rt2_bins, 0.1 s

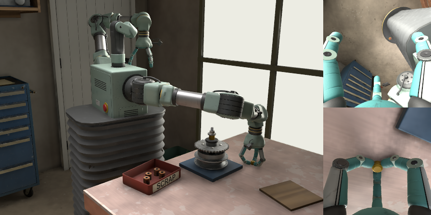R 481 -436 1, 0 -1 -100, 2 100 -1, 17, tips 0 -16 134, 14 9 134, -14 8 134. L 290 248 398, 0 0 -100, 0 -100 0, 142, tips 0 82 147, 71 -41 147, -71 -41 147. Base. Camera -576 -1396 636, 50 83 -26, 86 -51 0

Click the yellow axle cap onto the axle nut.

0 128 128 128 128 128 128 254 128 131 127 125 126 126 131 126 126 128 128 128 128 128 128 0 128 128 128 128 128 128 128 128 128 128 128 128
